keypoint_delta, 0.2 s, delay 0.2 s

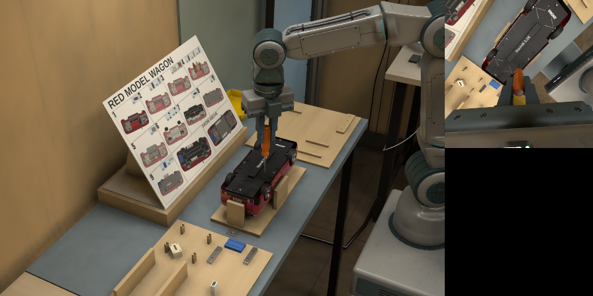R 90 761 1151, 0 100 1, 95 0 32, 17. Camera 983, -1 57 82, 100 2 0

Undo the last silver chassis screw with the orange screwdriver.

R514499513518500524482500477
